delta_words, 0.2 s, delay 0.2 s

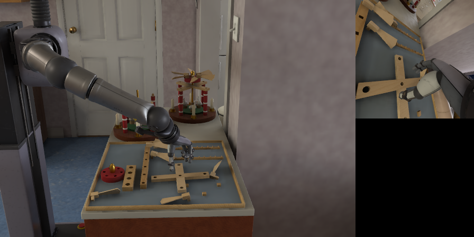R 4 537 1023, 4 100 -5, 67 1 74, 63, tips 13 2 105, 20 77 105, 5 77 105, -8 34 55. Base. Camera 598, 0 35 94, 100 1 0

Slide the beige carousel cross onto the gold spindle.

R down 4 near 2 tipaway 0 open 1t500500500i500500500m501500500r500500500
